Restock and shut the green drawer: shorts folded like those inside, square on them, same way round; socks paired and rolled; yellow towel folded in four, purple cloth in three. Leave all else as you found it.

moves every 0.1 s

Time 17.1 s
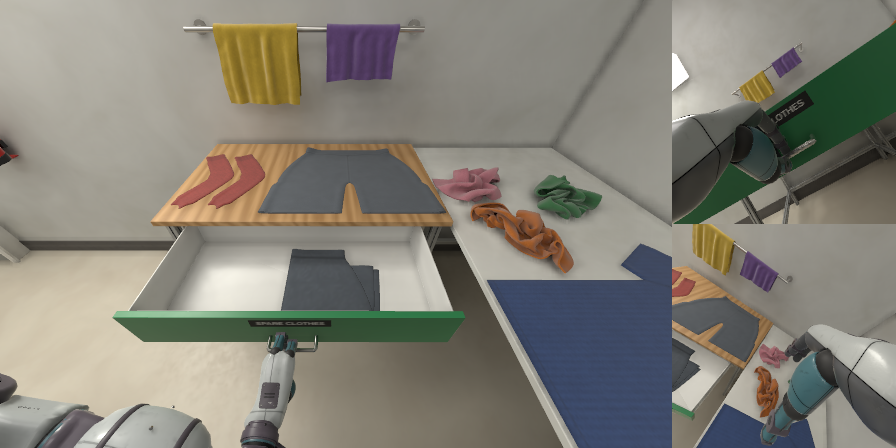C542 R614488330500600499500501600119t521486652i530630654m506630655e659483211 L471658310500571570500570429004t521452652i529428654m506428654e362604266 E500542

L500499494
hold
hold
L500499496
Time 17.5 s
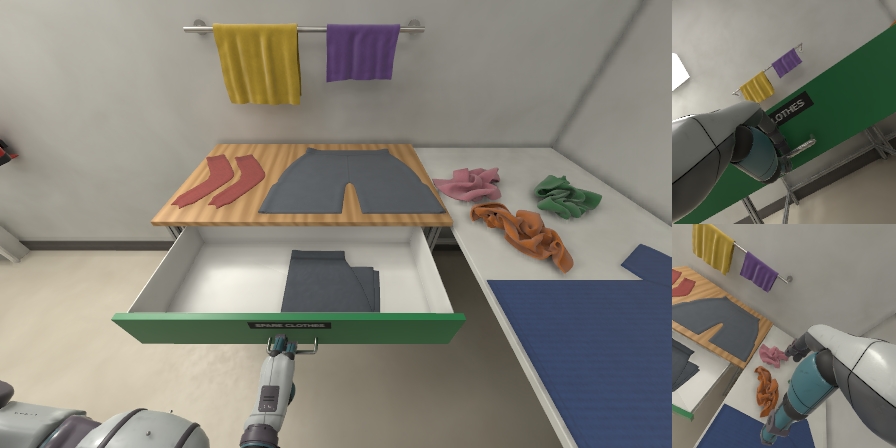C542 R614488330500600500500500600119t521486652i530630654m506630655e659483211 L471658309500571571500571429004t521452652i529428654m506428654e361605264 E500542

L500499493
L500499491
L500499491
L500499491
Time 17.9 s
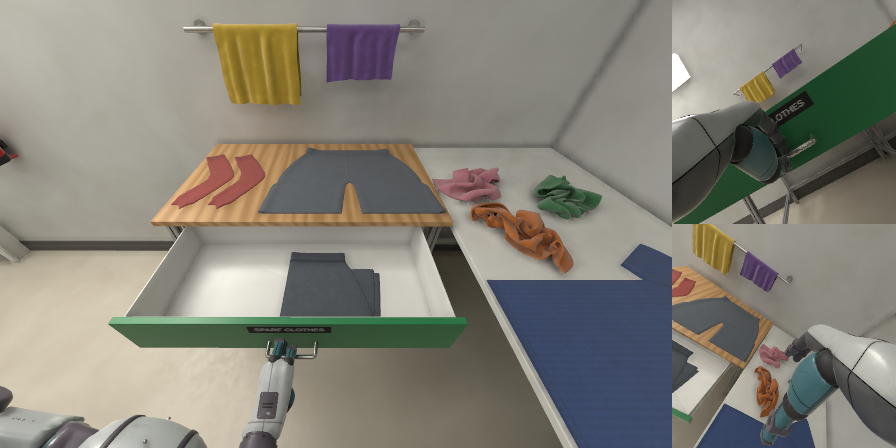C542 R614488330500600499500501600119t521486652i530630654m506630655e659483211 L471658306500571571500571429004t521452652i529428654m506428654e361606263 E500542

L500499492
hold
L500499497
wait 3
Lt501486495i500511496m500505498
Lt500501500i500501500m500501500
Li500499500m500499500
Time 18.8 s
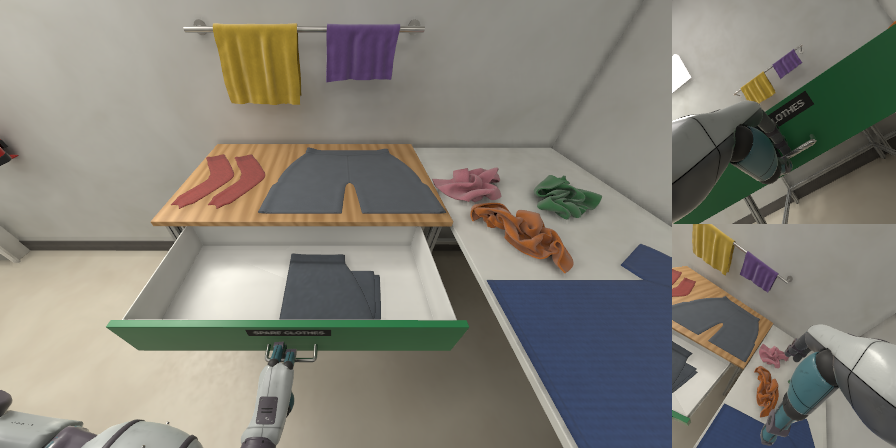C542 R614488330500600499500501600119t521486652i530630654m506630655e659483211 L471658305500571571500571429005t521453652i529428654m505427654e361607262 E500542

hold
Lt500500499i500499499m500499499
Lm500499500
Lt500505500i500496500m500495500
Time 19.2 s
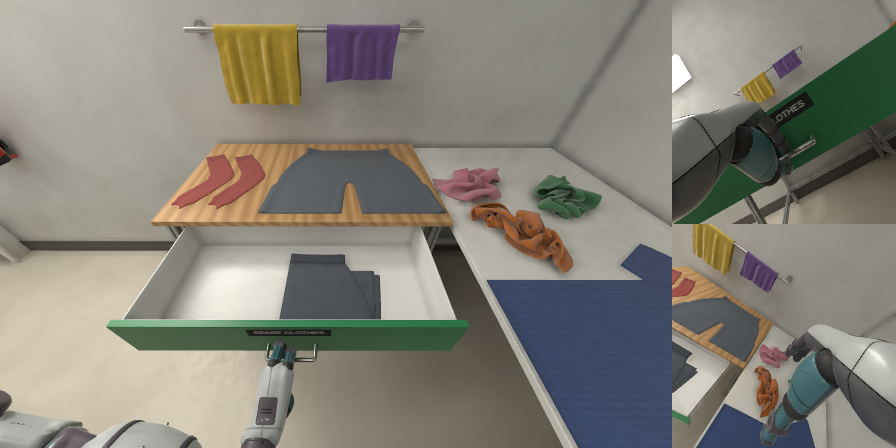C542 R614488330500600500500500600119t521486652i530630654m506630655e659483211 L471658304500571571500571429009t521455652i529425654m505425654e361607262 E500542

Lt500511501i500491500m500491500
Lt500512501i501490500m500491500
Li501494500m500495500
Li501499500
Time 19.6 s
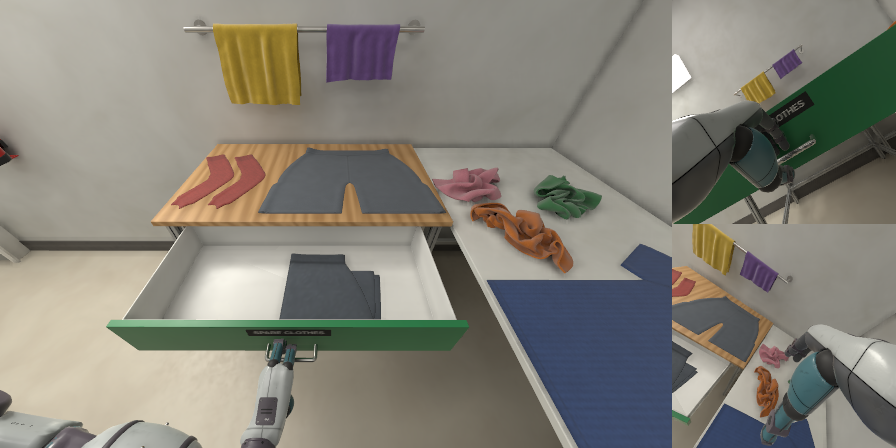C542 R614488330500600500500500600119t521486652i530630654m506630655e659483211 L471658304500571571500571429030t521467653i530416654m505416654e361607262 E500542

hold
L500497498
L500492493
L500489489e495504486
L500488487e494505482
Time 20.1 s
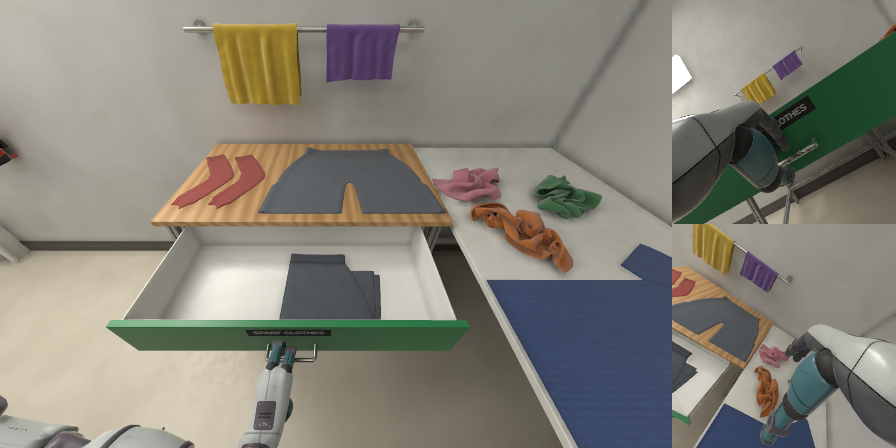C542 R614488330500600500500500600119t521486652i530630654m506630655e659483211 L471655302500571570500570429030t521467653i530417654m505416654e360607260 E500542

L496490489499502500500t501504500i500496500m500496500
L491494494496507501500t501505500i500495500m500495500
L482498498494511501500
L472499499493512501500
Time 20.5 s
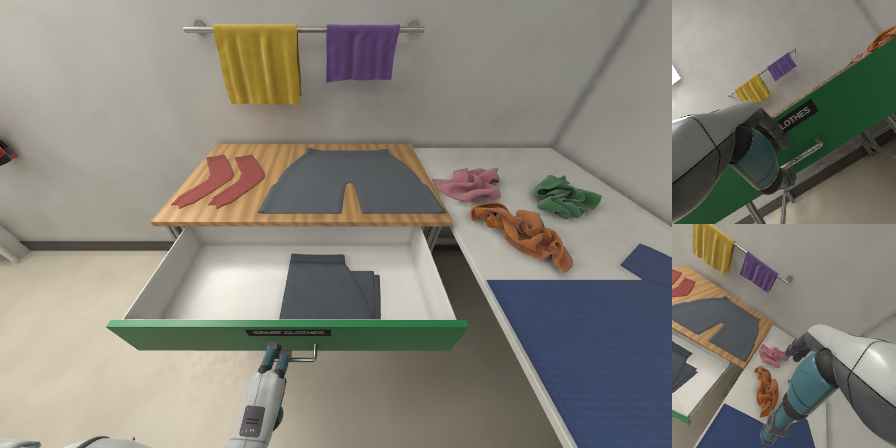C542 R614488330500600500500500600119t521486652i530630654m506630655e659483211 L468652298505574567492567426039t522471653i530413654m505412654e352599254 E500542

L463499499493512501500e456436474
L456499499493512501500e457429465
L452499500493512501500e460426454
L449499501492512501500
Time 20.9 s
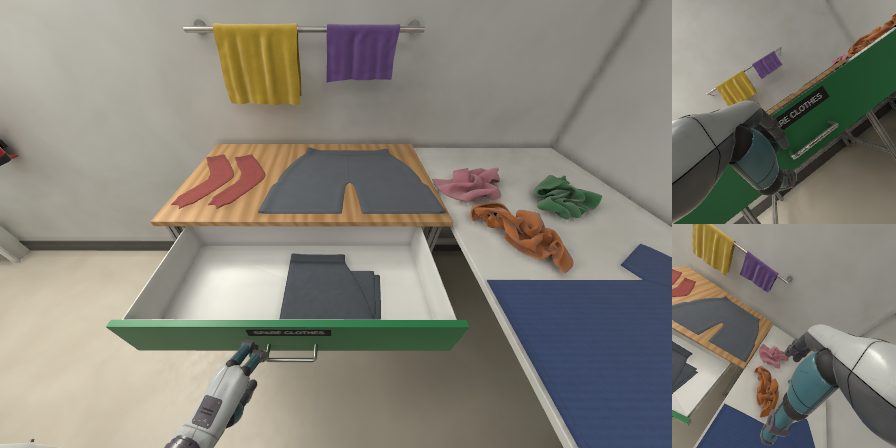C542 R614488330500600500500500600119t521486652i530630654m506630655e659483211 L451652298514581557478559422040t522472653i530412654m505411654e335571240 E500542

L449499501492512501500
L450498501493512500500
L451496502492512501500
L451493504490512504500
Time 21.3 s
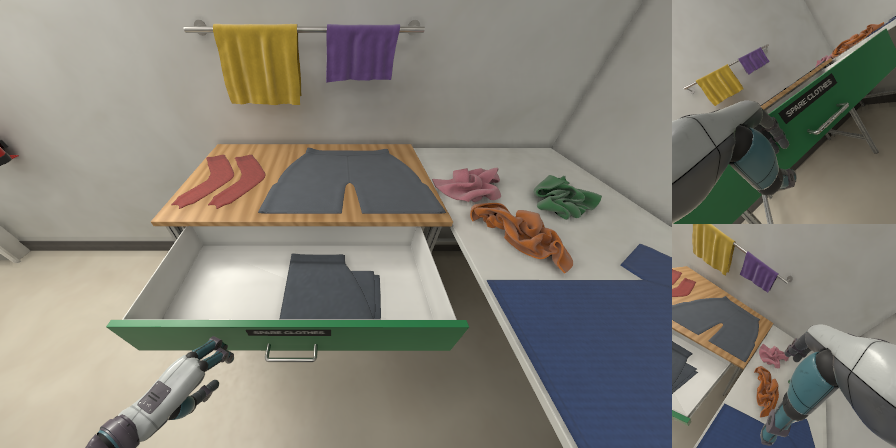C542 R614488330500600500500500600119t521486652i530630654m506630655e659483211 L431652298521587545463550422040t522472653i530412654m505411654e327546217 E500542

L451487506490512506500
L449481508490512506500e503465452
L456480508491510505500e504476460
L470484506494506504500e504489473
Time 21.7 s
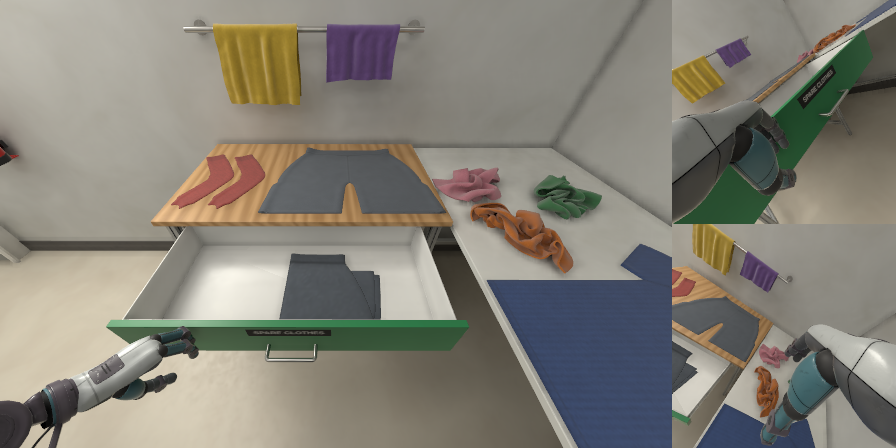C542 R614488330500600500500500600119t521486652i530630654m506630655e659483211 L411645300519594530446535424040t522472653i530412654m505411654e328532198 E500542

L481490505496504503500e503500481
L485491505497503502500e503506481
L485491505497503502500e503507484
L485491504497503502500e502503488
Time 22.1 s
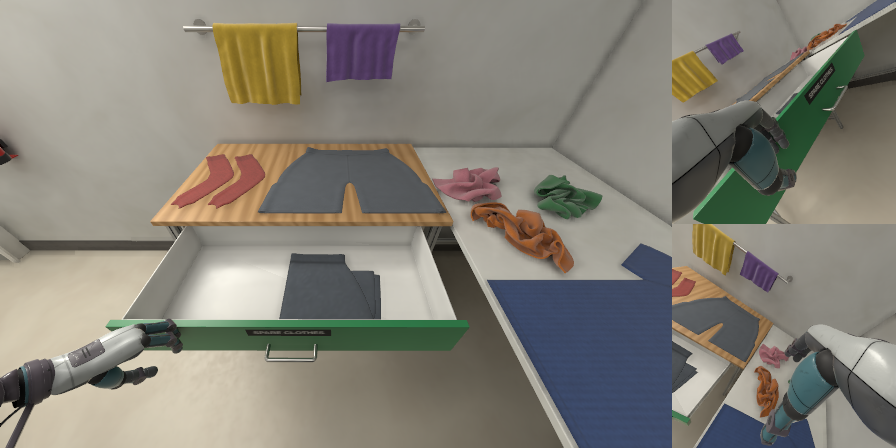C542 R614487330500600499500501600119t521486652i530630654m506630655e659483211 L403641301517596524440529425040t522472653i530412654m505412654e329533190 E500542

L484489505497504502500e502501493
L479483508494507504500e501498497
L475477513492509505500
L476473518494507505500m500498501
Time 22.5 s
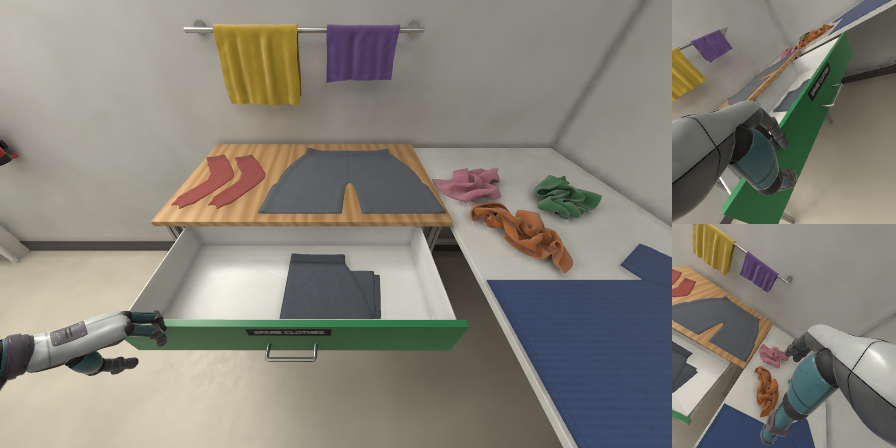C542 R614488330500600500500500600119t521486652i530630654m506630655e659483211 L395634304513598515432520430039t522472653i530412654m506412654e329533188 E500542

L480473520496503504500
L483472523498501504500
L486471526499501503500
L488472530499501503500e497507517
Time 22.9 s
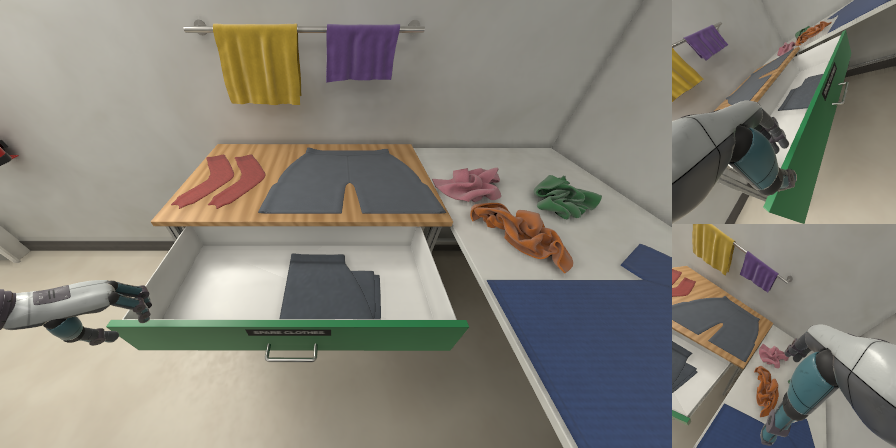C542 R614488330500600500500500600119t521486652i530630654m506630655e659483211 L387622313509599511428514432040t522472653i530412654m506411655e329532192 E500542

L490473532499501503500
L493475534499501503500
L496478534499501503500
L499481534500500503500
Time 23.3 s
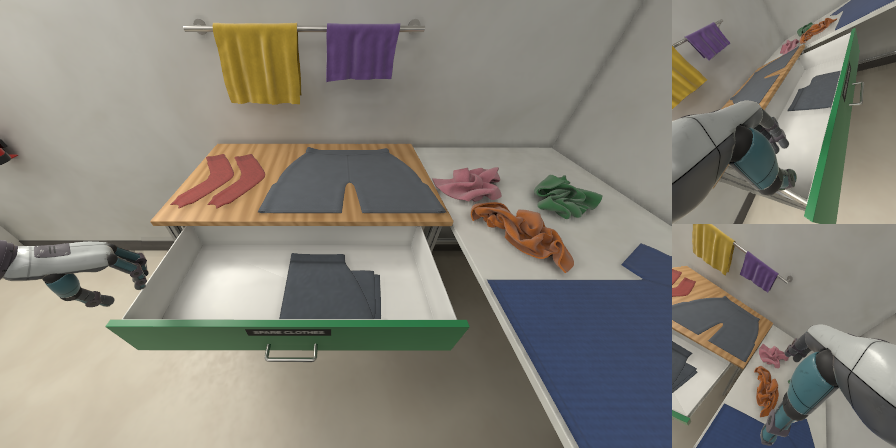C542 R614487330500600500500500600119t521486652i530630654m506630655e659483211 L384611326505599509427509433040t522472653i530412654m506411655e327535202 E500542

L501483534501500502500
L502484535502500502500
L503484536502500502500
L505485538502499502500
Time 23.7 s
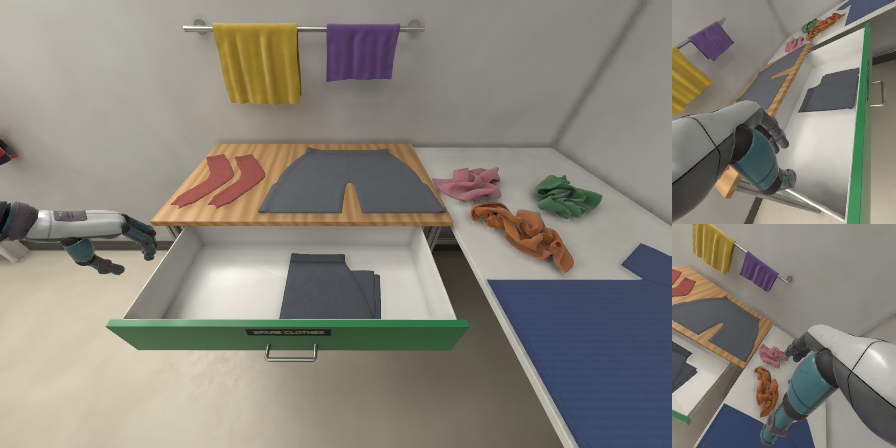C542 R614487330500600500500500600119t521486652i530630654m506630655e659483211 L384604342502599510427509433040t522472653i530412654m506411655e327537215 E500542

L506486539502499502500
L507487540502500502500
L509487541502500502500e504504539
L511489542502500503500e506501540
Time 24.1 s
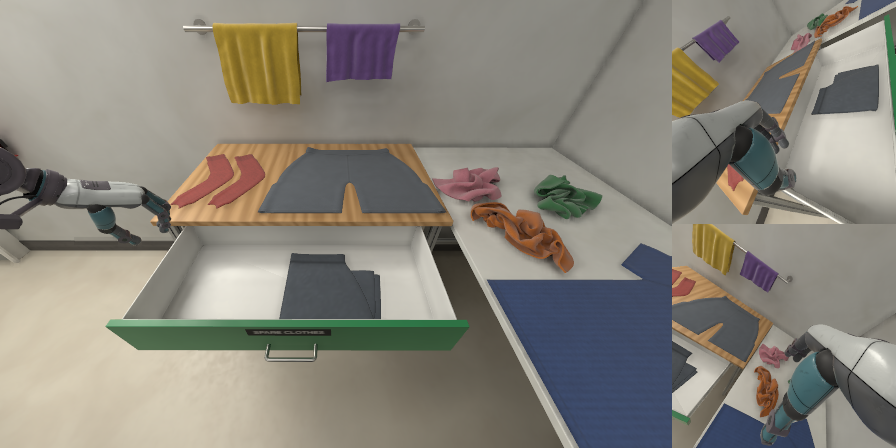C542 R614487330500600500500500600119t521486652i530630654m506630655e659483211 L387598359500599512427508432040t522472653i530412654m506411655e328541231 E500542

L512489544502499503500e508501541
L514492545502499502500e510504542
L516492546502500502500
L518494547503500502500
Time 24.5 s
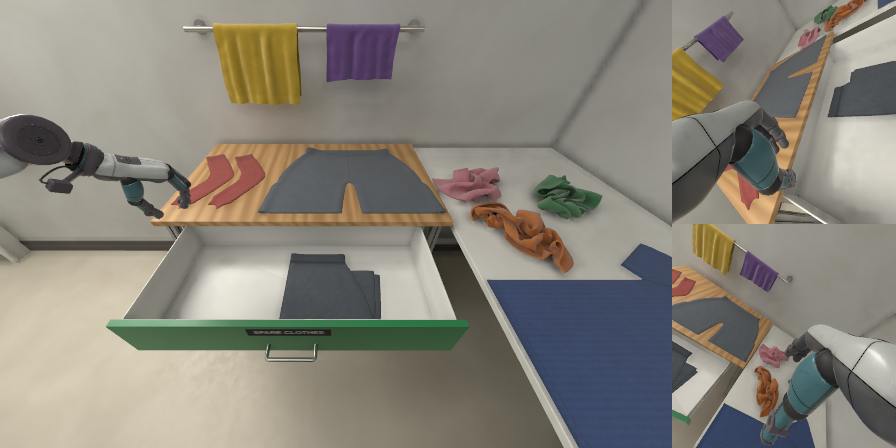C542 R614487330500600499500501600119t521486652i530630654m506630655e659483211 L393594378497599514427507432040t522472653i530412654m506411655e333542250 E500542

L519495545503500502500
L513498528
L505499510
hold
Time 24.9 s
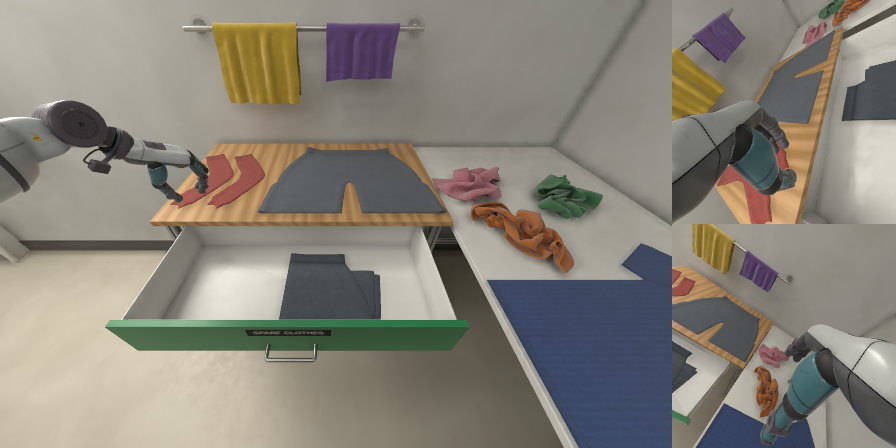C542 R614488330500600499500501600119t521486652i530630654m506630655e659483211 L398593390495599516427507432040t522472653i530412654m506411655e337543262 E500542

hold
hold
hold
L501502501
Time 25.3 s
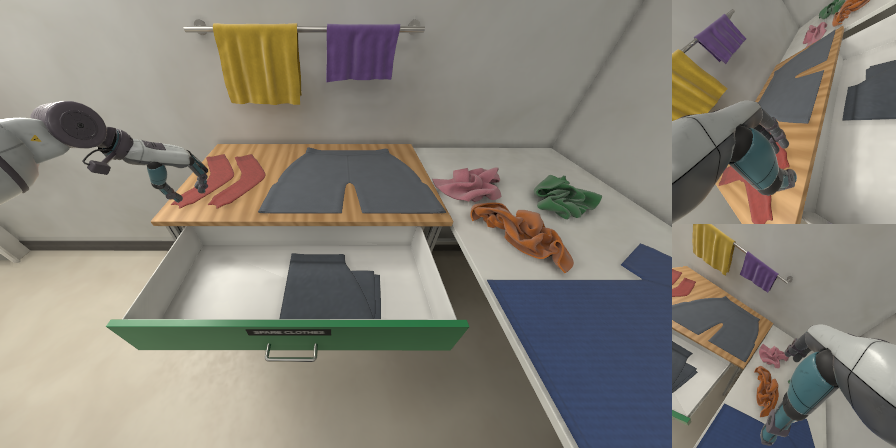C542 R614487330500600500500500600119t521486652i530630654m506630655e659483211 L398592391495598517427508432040t522472653i530412654m506411655e337543262 E500542

hold
hold
hold
hold
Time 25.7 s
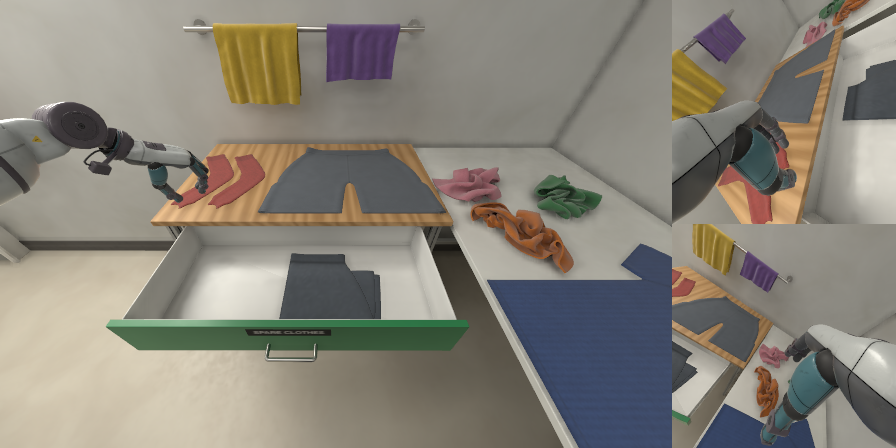C542 R614487330500600500500500600119t521486652i530630654m506630655e659483211 L398593391495598517427508432040t522472653i530412654m506411655e337543262 E500542

R501501500
R503503500
R505504500500500501500
R506506499
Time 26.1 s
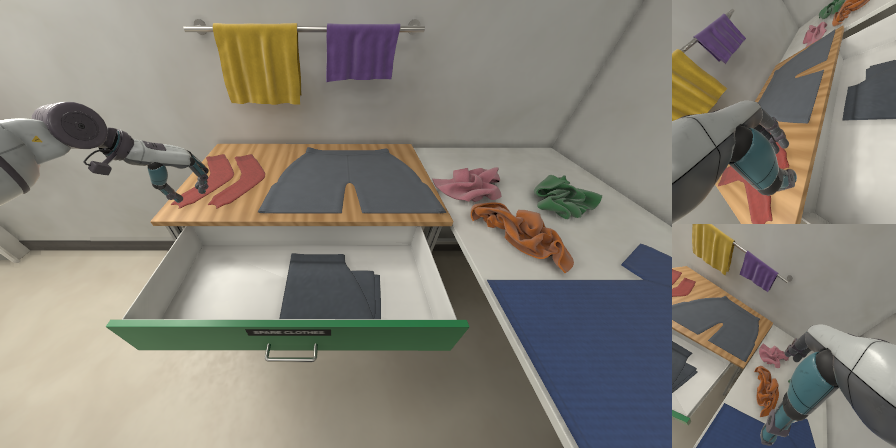C542 R616489330499600500500500600119t521486652i530630654m506630655e660484211 L398593391495598517427508432040t522472653i530412654m506411655e337543262 E500542

R508507499500499501500e505509497
R509509499500499502500e506511497
R510511499500499502500e507515498
R512515499500499502500e507518499
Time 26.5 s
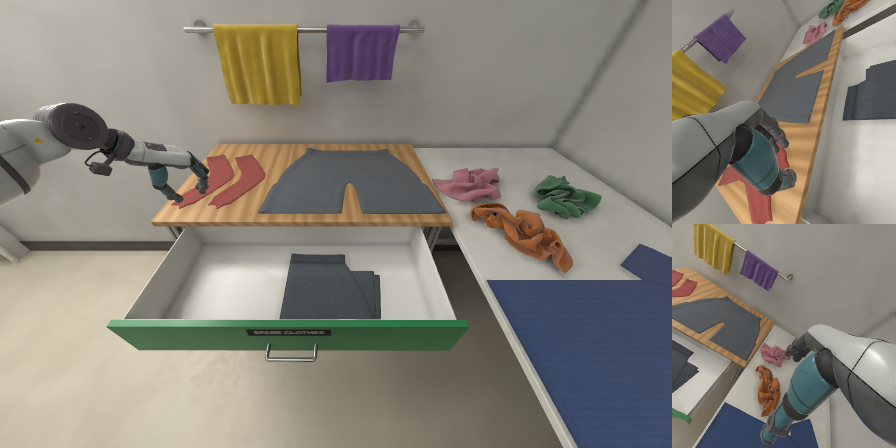C542 R619493330497600500499500600119t521486652i530630654m506630655e662490210 L398593391495598517427508432040t522472653i530412654m506411655e337543262 E500542

R512515500500499502500e508520499
R512517500499499503500e508520500
R511520500499498503500e509524501
R511523501500497503500e509527502
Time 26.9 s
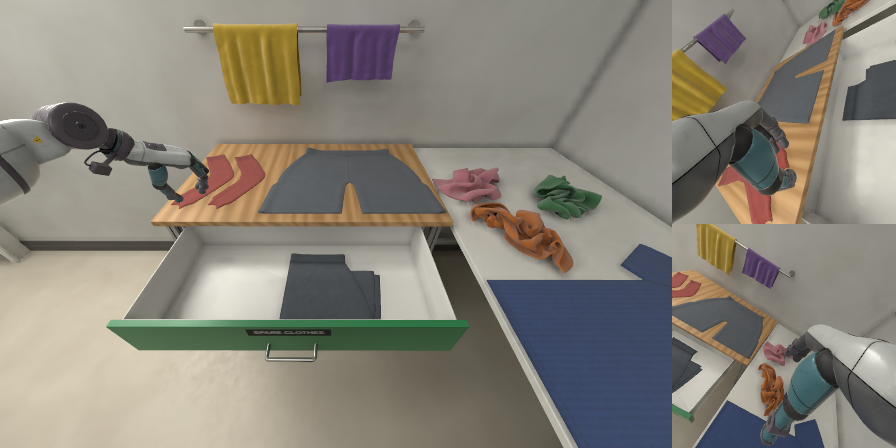C542 R624501329492600499496501600119t521486652i530630654m506630655e666499210 L398593391495598517427508432040t522472653i530412654m506411655e337543262 E500542

R510524503500497503500e509529503
R508525504499497503500e508528505
R506527504499496504500e508532506
R503529506500495504500e507533508
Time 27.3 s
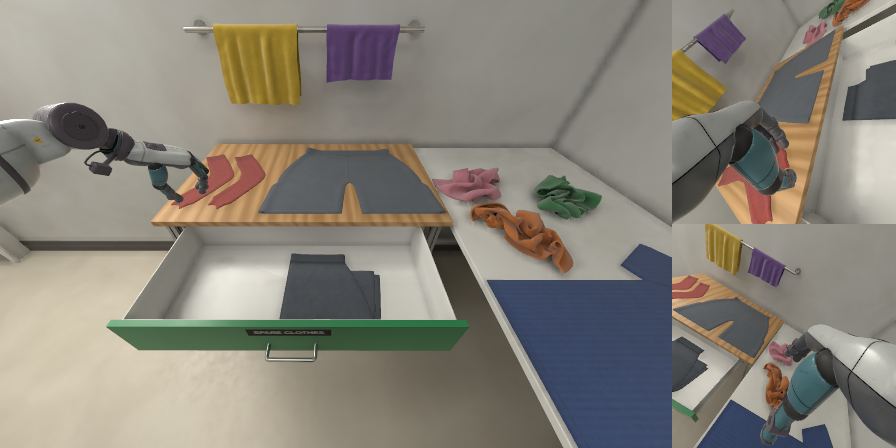C542 R627511331488599498492501600119t521486652i530630654m506630655e670513212 L398593391495598517427508432040t522472653i530412654m506411655e337543262 E500542

R500531508500494504500e506535511
R497531509500494503500e505536513
R492532511500493503500e504536515
R488532513500492503500e502535519
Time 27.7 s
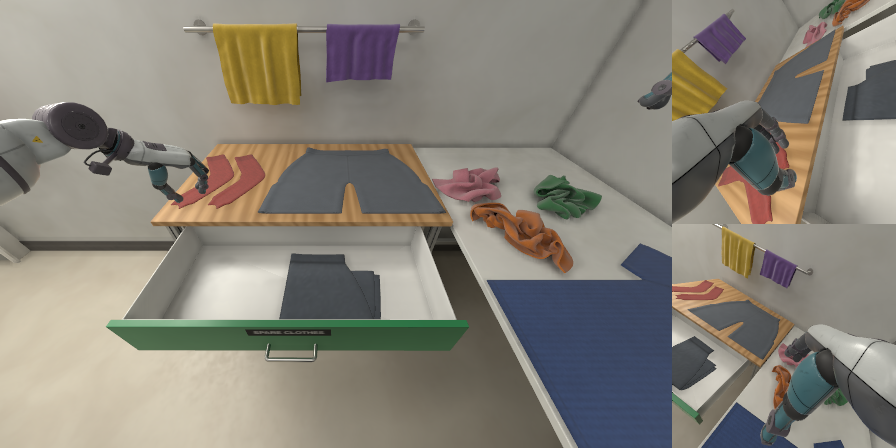C542 R625526335482598497481499598119t521486652i530630654m506630655e672529218 L398593391495598517427508432040t522472653i530412654m506411655e337543262 E500542

R483533514500491503500e501537522
R478532515500490503500e499537524
R474530516500490503500e496536529
R470527518501489503500e494536531
